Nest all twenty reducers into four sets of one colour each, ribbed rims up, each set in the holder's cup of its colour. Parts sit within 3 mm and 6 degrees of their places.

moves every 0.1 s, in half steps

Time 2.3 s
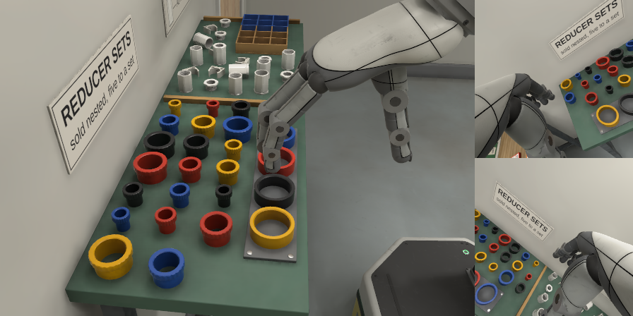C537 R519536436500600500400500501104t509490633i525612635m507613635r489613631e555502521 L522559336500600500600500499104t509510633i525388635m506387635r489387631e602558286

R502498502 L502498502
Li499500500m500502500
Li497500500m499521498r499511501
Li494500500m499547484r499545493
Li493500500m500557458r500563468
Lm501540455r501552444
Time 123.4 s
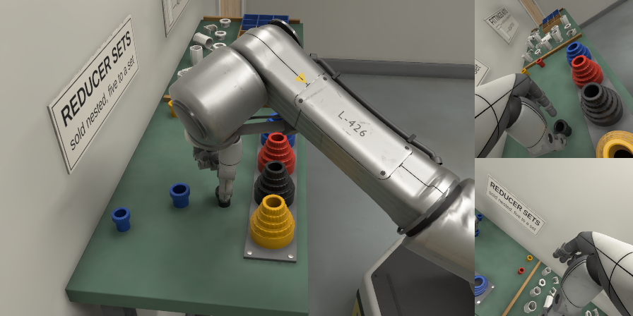C537 R520536447500600500400500501104t509490633i525612635m507613635r489613631e559503531 L493604375500600500515500401018t515473634i516424635m507453580r489456571e569576313

L502518502t501491498i501507499m500500498r500500498
L502510502t500497500i500502500m500499500r500501500
L502504502t501497500i500503500r500500501
Lt500498500i500503500m500500501r500500501
Lt501487496i502514496m500500497r500499497
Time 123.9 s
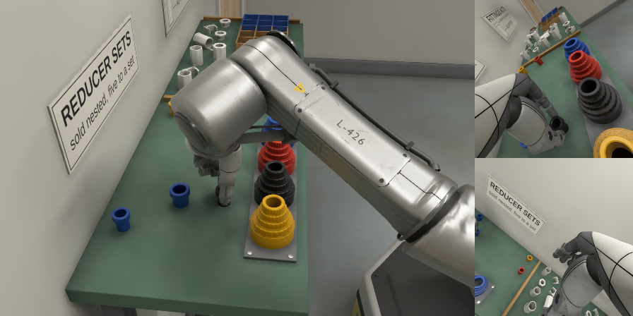C537 R520536447500600500400500501104t509490633i525612635m507613635r489613631e559503531 L493607375500600500515500401011t516468634i517429635m507453580r489457571e569578313

Lt502478493i503522493r500500497
Lt502477492i503523492m500500496r500500497
Lt502477492m500500497r500500497
Lt502476491i504522492m500500497r500500497
L504492502t502476492m500500497r500500497
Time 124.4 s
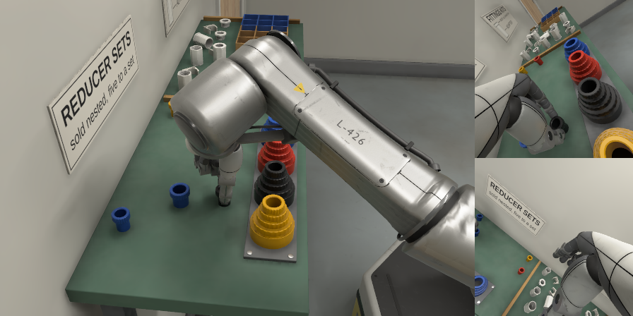C537 R520536447500600500400500501104t509490633i525612635m507613635r489613631e559503531 L493607375500600500515500401009t516466634i516430635m507453575r489456566e569578313

L504466502t502477492m500500497r500499497
L506434501t502477492m500500497r500499497
L525416505t502477492m500500497r500499497
L547414508t502477492m500500497r500499497
L570432510t502477492m500499497
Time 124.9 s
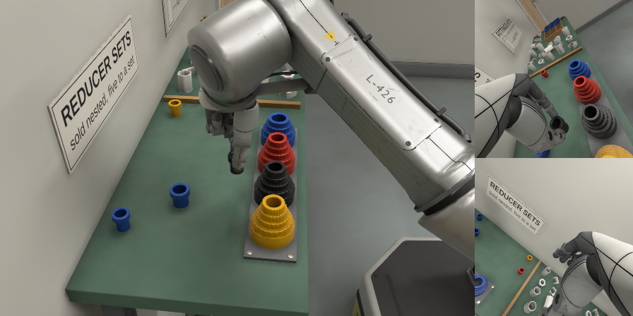C537 R520536447500600500400500501104t509490633i525612635m507613635r489613631e559503531 L499589375499600500515500401009t516466634i517430635m507453569r489455561e570571310

L582458512t502477492r500499499
L570490510t502477492
L545510509t502477492e524506481
L523512505t502477492
L508506503t502477492
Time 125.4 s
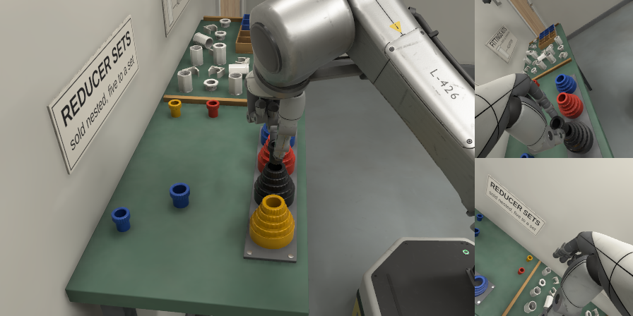C537 R520536447500600500400500501104t509490633i525612635m507613635r489613631e559504531 L512588377500600500515500401009t516466634i517430635m507452568r489454560e577570303

Lt502477492
Lt502477492
L502498502500498500500t502477492
L502504502500492500500t502477492
L502510500500484500500t502477492
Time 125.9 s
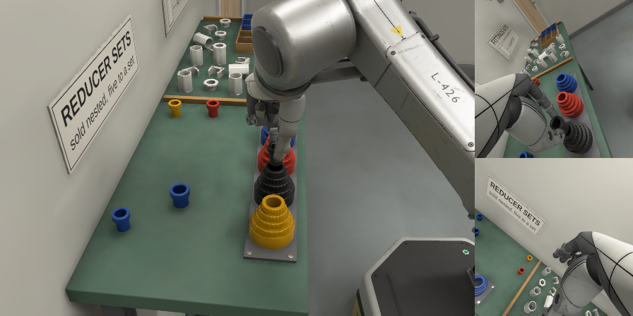C537 R520536447500600500400500501104t509490633i525612635m507613635r489613631e559503531 L512589377500600500519500402009t516466634i517430635m507452568r489454560e577571303

L502514500500474500500t502477492
L502516502500468502500t502477492
L504520502500472502500t502477492
L504520502500478500500t501482494i502517494
L502514502t501494499i501506499
